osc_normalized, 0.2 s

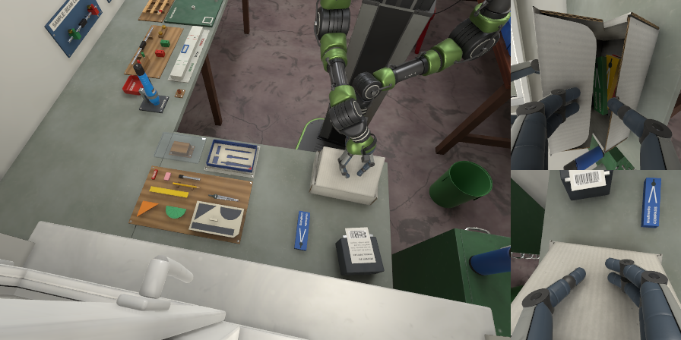R 515 49 141, 36 14 -92, 37 -93 0, 28, tips 0 -23 146, 12 21 147, -12 24 147. L 416 17 111, 83 14 -54, -53 -9 -84, 38, tips 0 25 146, 12 -30 147, -12 -30 147. Base. Camera 1027 -81 974, -42 -20 -89, -39 92 -3

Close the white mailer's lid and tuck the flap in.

[-0.005, -0.001, -0.002, 0.000, 0.000, 0.000, 0.59, 0.000, 0.000, 0.000, 0.000, 0.000, 0.000, 0.000, -0.005, -0.006, -0.005, -0.001, 0.004, -0.003, 0.008, -0.012, 0.37, 0.000, 0.000, 0.000, 0.000, 0.000, 0.000, 0.000, 0.000, 0.000, 0.000, 0.000, 0.000]
